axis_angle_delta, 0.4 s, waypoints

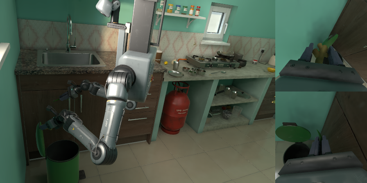R 552 -122 718, 77 26 -58, 52 -78 35, 11. L 482 194 695, 77 -20 -60, -23 -97 2, 51. Base. Camera -170 1155 1481, 11 -90 -41, -97 -18 13

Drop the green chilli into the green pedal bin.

right position: -0.4 -0.2 -6.6; rotation: -0.29 -0.31 0.91 0.8; gripper: 0.9
left position: -0.1 -0.8 -6.9; rotation: -0.38 -0.42 -0.82 0.6; gripper: 4.8
base: 0.0 0.0 0.0
